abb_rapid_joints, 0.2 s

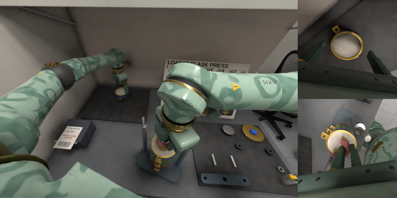R joints 100 6 -86 119 -120 112 121, 283 29 208, 0 -1 -100, -70 -72 1, 15. L joints 82 42 -84 51 113 -98 11, 586 417 70, -1 2 -100, -48 -88 -1, 108. Torso joints 360. Base. Camera 133 32 539, 64 27 -72, 39 -92 0
T_ROB_R: MoveAbsJ [100.4,6.2,-86.5,118.9,-120.2,111.7,120.8], vmax, fine, tool0;
T_ROB_R: g_MoveTo 15.3;
T_ROB_L: MoveAbsJ [82.5,42.2,-84.1,51.4,113.4,-98.4,10.8], vmax, fine, tool0;
T_ROB_L: g_MoveTo 107.8;
Set_torso [360.4];
Set_base [0.0,0.0,0.0];

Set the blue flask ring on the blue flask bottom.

T_ROB_R: MoveAbsJ [99.5,5.8,-87.4,118.7,-121.1,111.1,121.7], vmax, fine, tool0;
T_ROB_R: g_MoveTo 9.4;
T_ROB_L: MoveAbsJ [80.8,43.0,-83.9,52.4,112.0,-95.7,10.7], vmax, fine, tool0;
Set_base [-0.1,-0.1,0.0];
